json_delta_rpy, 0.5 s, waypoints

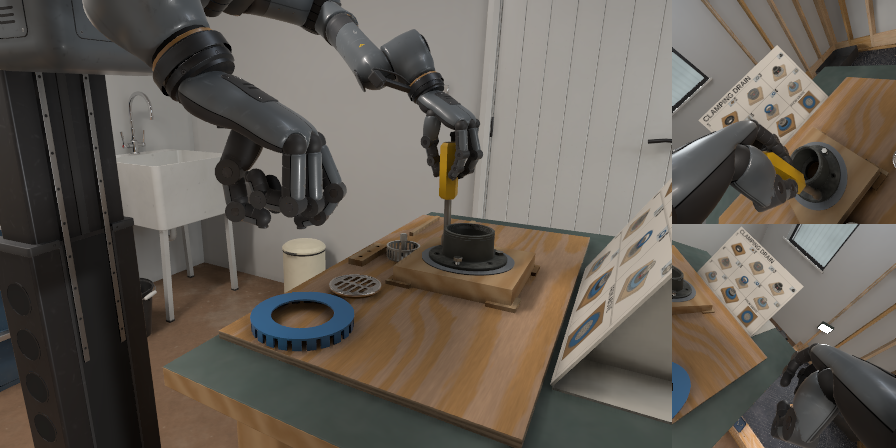R 481 -203 205, 1 0 -100, 99 16 1, 9, tips 17 29 107, 25 64 109, 6 44 75, -13 40 67. L 526 268 192, 1 1 -100, -94 34 -1, 19, tips 17 -29 123, 25 -63 124, 6 -66 124, -13 -41 62. Base. Camera 690 -535 319, -41 87 -27, 91 42 0

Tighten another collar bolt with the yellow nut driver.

{"right": {"position": {"x": 0.6, "y": -0.3, "z": -0.5}, "rotation": {"roll": 0.0, "pitch": 0.1, "yaw": 0.0}, "grip": 0.10, "thumb": {"thumb_x": -0.1, "thumb_y": 0.0, "thumb_z": -0.1}, "index": {"index_x": 0.0, "index_y": 1.1, "index_z": -0.1}, "middle": {"middle_x": 0.0, "middle_y": 0.0, "middle_z": 0.1}, "ring": {"ring_x": 0.0, "ring_y": 0.0, "ring_z": 0.1}}, "left": {"position": {"x": -4.1, "y": 3.5, "z": -2.1}, "rotation": {"roll": -0.2, "pitch": 0.7, "yaw": -36.3}, "grip": 0.05, "thumb": {"thumb_x": 1.9, "thumb_y": -23.5, "thumb_z": -8.0}, "index": {"index_x": -1.0, "index_y": 10.0, "index_z": -3.0}, "middle": {"middle_x": 0.0, "middle_y": 14.5, "middle_z": -5.5}, "ring": {"ring_x": 0.0, "ring_y": -1.1, "ring_z": -4.3}}}
